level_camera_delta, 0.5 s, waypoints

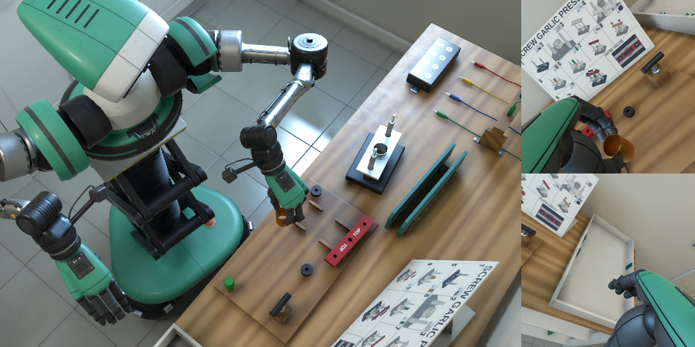R -318 1054 357, 0 100 0, 65 0 -76, 96, tips 15 -12 123, 21 106 124, 4 106 125, -13 107 122, -28 104 102. L 36 1192 586, -1 100 0, -67 0 74, 25, tips 15 -24 124, 24 -65 126, 6 -63 125, -10 -41 58, -21 -40 53. Base. Camera 2223, -1 86 50, 100 2 0

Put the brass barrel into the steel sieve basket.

R500500500 L597461582501500500485t502485497i498510497m500504498r499499499l500498498 B500500500
